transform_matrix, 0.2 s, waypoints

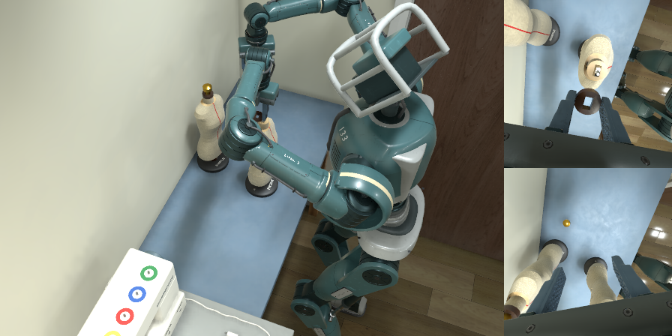R 474 -275 358, -1 -1 -100, -89 -45 2, 66. L 396 -67 381, 0 0 -100, -100 0 0, 34. Base. Camera 14 1032 1567, 21 -59 -78, -94 -34 0
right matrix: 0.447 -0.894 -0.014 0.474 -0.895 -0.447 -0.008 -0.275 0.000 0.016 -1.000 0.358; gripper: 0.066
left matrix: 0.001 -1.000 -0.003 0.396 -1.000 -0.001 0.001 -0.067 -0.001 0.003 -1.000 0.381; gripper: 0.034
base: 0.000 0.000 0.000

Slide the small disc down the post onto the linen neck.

right matrix: 0.447 -0.894 -0.015 0.474 -0.895 -0.447 -0.007 -0.275 0.000 0.016 -1.000 0.358
left matrix: 0.010 -1.000 -0.003 0.389 -1.000 -0.010 0.001 -0.094 -0.001 0.003 -1.000 0.377; gripper: 0.000
